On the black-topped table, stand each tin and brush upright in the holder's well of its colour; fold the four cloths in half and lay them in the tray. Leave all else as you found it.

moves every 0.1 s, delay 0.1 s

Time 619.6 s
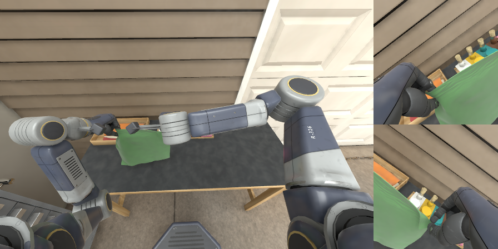C545 R481598332485598515485482597000t516540623i516556625m507545563r490543556l478542551e570546315 L433598330513598516494517402000t507454623i520454624m506455563r490457556l478458551e426624269

R498500499 L501500499500500498500
hold
L501499499
R501499499
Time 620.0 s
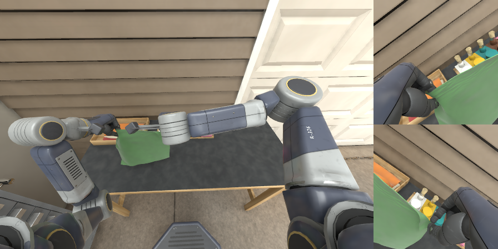C545 R480598332484598515485482597000t516540623i516556625m507545563r490543556l478542551e569546315 L434598330515598516494517402000t507454623i520454624m506455563r490457556l478458551e427624269

hold
hold
hold
R502499499 L502499499
R503499498 L503499499
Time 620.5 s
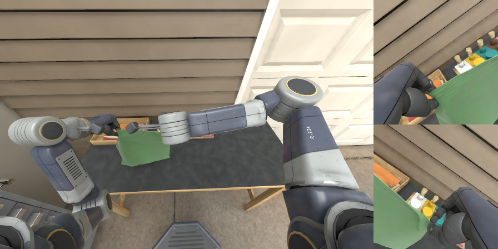C545 R480598332484598515485482597000t516540623i516556625m507545563r490543556l478542551e569546315 L434598330515598516494517402000t507454623i520454624m506455563r490457556l478458551e426624269

hold
R501500499
hold
hold
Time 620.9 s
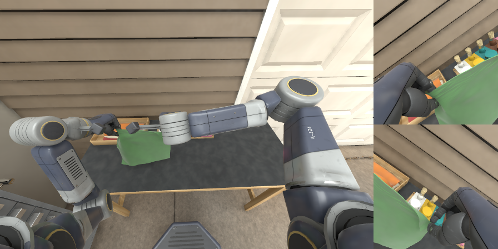C545 R481598332484598515485482597000t516540623i516556625m507545563r490543556l478542551e570546315 L434598330515598516494517402000t507454623i520454624m506455563r490457556l478458551e427624269

hold
hold
B502505500
B507515500
